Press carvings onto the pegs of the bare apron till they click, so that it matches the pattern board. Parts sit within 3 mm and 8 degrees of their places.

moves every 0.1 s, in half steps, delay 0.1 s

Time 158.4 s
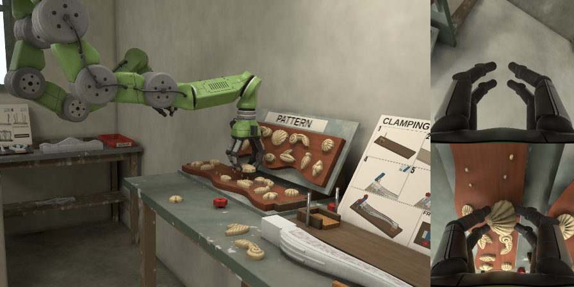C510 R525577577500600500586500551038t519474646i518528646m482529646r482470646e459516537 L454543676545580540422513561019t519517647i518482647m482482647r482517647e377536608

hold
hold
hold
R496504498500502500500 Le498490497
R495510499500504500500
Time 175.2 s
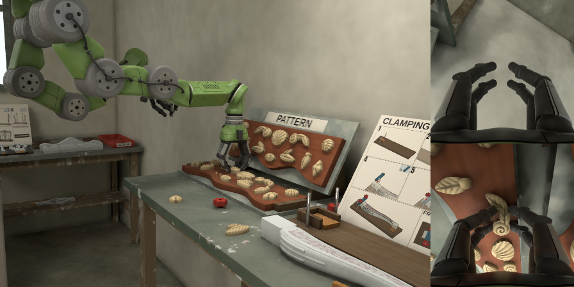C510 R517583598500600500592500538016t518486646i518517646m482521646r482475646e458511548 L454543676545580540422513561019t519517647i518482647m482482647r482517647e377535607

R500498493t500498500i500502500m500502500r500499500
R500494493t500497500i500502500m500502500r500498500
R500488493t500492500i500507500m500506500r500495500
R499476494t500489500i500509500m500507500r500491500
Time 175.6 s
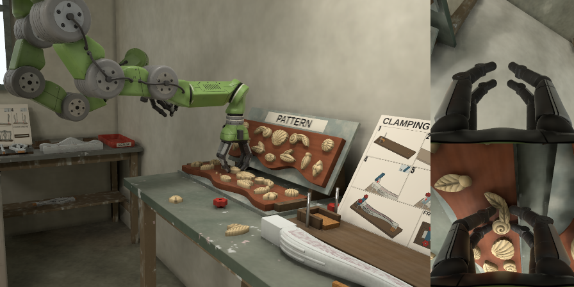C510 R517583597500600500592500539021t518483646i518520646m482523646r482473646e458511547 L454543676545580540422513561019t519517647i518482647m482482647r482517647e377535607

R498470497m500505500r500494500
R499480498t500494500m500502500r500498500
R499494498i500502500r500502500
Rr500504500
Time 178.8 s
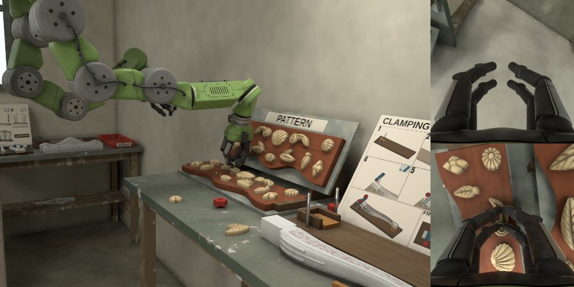C510 R517578599487593534592499538000t518493647i518507648m482507647r482487647e460513537 L453543676545579540422514561019t519517647i518482647m482482647r482517647e377535607

R495464480t501489499i500511499m500512500r500495500
R499444447502496499500t500484499i500516499m500518498r500487499
R496444410501490495500t500482500i500519500m500519500r500483500
R489462386500474488500t500486500i500515500r500486500
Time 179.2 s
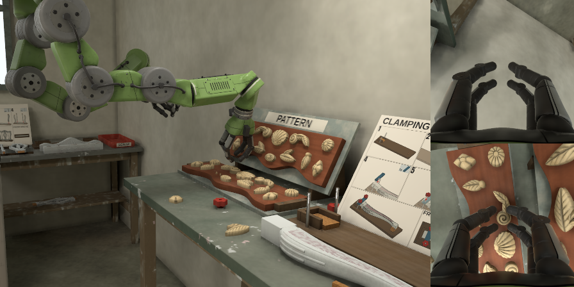C510 R517570591486593533592499540021t519481646i518518646m482520646r482482646e458512534 L455544677545580540422513561019t519517647i518482647m482482647r482517647e377535607

R489476379498458485500t500492500
R494486379494446482500
R499492383492440479500r500498500
R500496389492438479500
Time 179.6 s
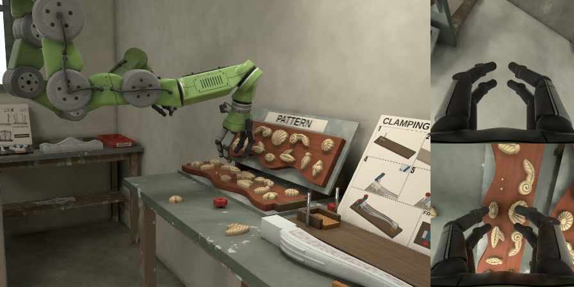C510 R515565565489595528573489567044t518470647i518530647m482530647r482471647e451514522 L454543676545580540422513561019t519517647i518482647m482482647r482517647e377535607

R496496394492436482500
R494498395492434482500e486524471 Le500498500
R494502395490434483500
R493506397488436484500
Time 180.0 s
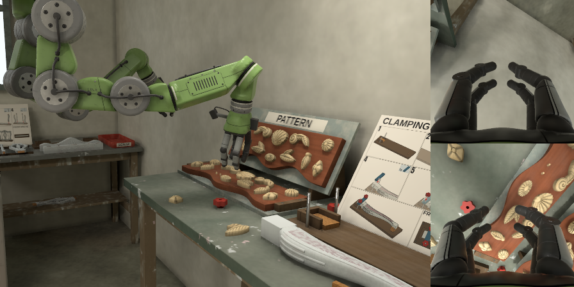C510 R515565542492598519531484594044t518470647i518530646m482530647r482470647e446518514 L454544676545580540422513561019t519517647i518482647m482482647r482517647e377534607

R496508398489434485500
R496514394488432488500
R495518389487434489500e485516474
R495520385488438491500
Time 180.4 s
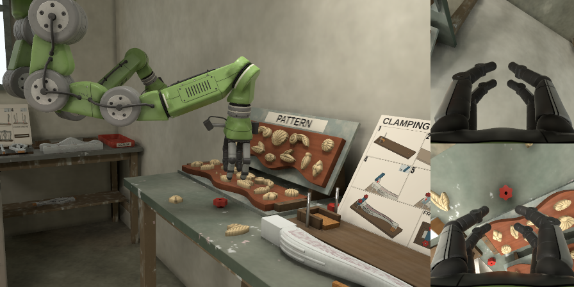C510 R515569516497600508475492597044t518470647i518530646m482530647r482470647e442525507 L454543676545580540422513561019t519517647i518482647m482482647r482517647e377534607

R494522383489444493500
R493526381490456494500
R495528385493470495500
R497540407494484497500
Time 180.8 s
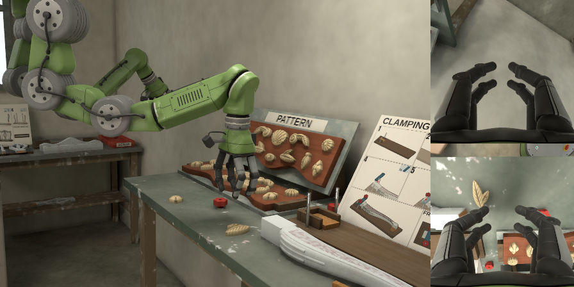C510 R514574493499600502446498584044t518470647i518530646m482530647r482470647e440530502 L454543676545580540422513561019t519517647i518482647m482482647r482517647e377534607

R496550433
R498546464
R497536488
R496518498499500498500
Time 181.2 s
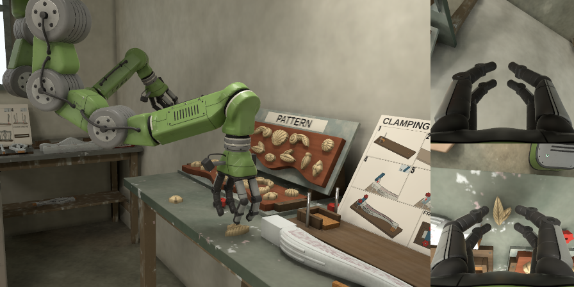C510 R514584481499600500442499582044t518470647i518530646m482530647r482470647e440536498 L454543676545580540422513561019t519517647i518482647m482482647r482517647e377534607

hold
R497500499
hold
hold
R498502501
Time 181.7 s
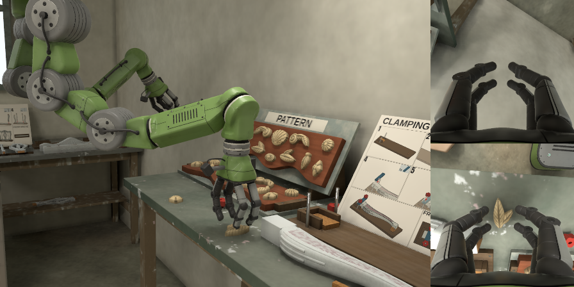C510 R514585481500600500442500582044t518470647i518530646m482530647r482470647e440537498 L454543676545580540422513561019t519517647i518482647m482482647r482517647e377534607

R497508499500502500500
R497510499
R499510498
R497508499
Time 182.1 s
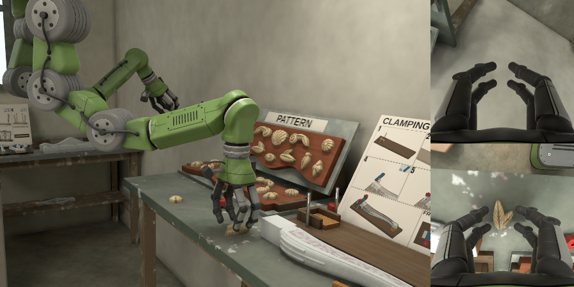C510 R514587481500600500443500582044t518470647i518530646m482530647r482470647e439538498 L454543676545580540422513561019t519517647i518482647m482482647r482517647e377534607

R497508499
R497510499
R498510501
R498508501
